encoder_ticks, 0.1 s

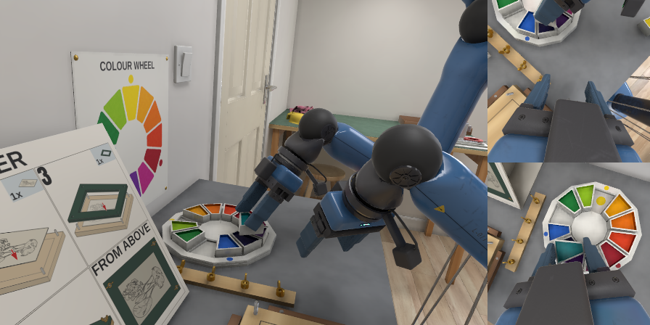R joints -23 13 104 -3 -82 5, 584 -11 871, 55 18 -82, 31 -95 0, 55. L joints 3 3 123 33 -110 -56, 459 118 893, 20 -50 -84, -93 -36 0, 70. Torso joints 624. Base. Camera 606 625 1182, -1 -95 -30, -100 -2 7
1781,2192,3235,2010,1118,2105,55,2077,2079,3444,2425,795,1414,70,624,0,0,2048

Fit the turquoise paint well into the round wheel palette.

1750,2242,3165,1930,1123,2234,44,2105,2056,3479,2412,796,1447,70,624,0,0,2048
